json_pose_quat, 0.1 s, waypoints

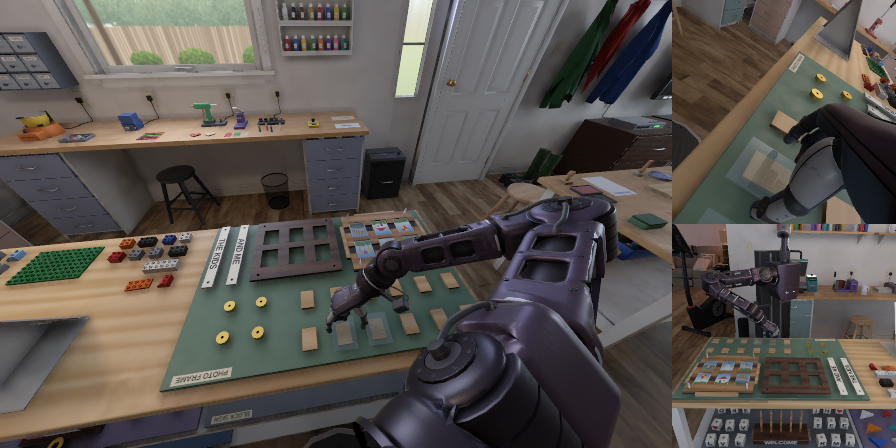R 282 -222 51, -17 11 -98, 54 84 0, 44, tips 13 0 104, 13 78 105, 5 37 62, -8 34 55, -18 33 50. Base. Camera 115 -56 566, 59 -48 -65, -63 -77 0
{"arm": {"position": [0.282, -0.222, 0.051], "rotation": [0.098, -0.281, -0.954, -0.030], "gripper": 0.044, "thumb": [0.013, 0.000, 0.104], "index": [0.013, 0.078, 0.105], "middle": [0.005, 0.037, 0.062], "ring": [-0.008, 0.034, 0.055], "little": [-0.018, 0.033, 0.050]}, "base": [0.000, 0.000, 0.000]}

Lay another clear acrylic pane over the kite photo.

{"arm": {"position": [0.285, -0.219, 0.031], "rotation": [0.095, -0.279, -0.955, -0.030], "thumb": [0.012, 0.000, 0.104], "index": [0.013, 0.079, 0.105], "middle": [0.005, 0.037, 0.061], "ring": [-0.008, 0.033, 0.055], "little": [-0.018, 0.033, 0.048]}}
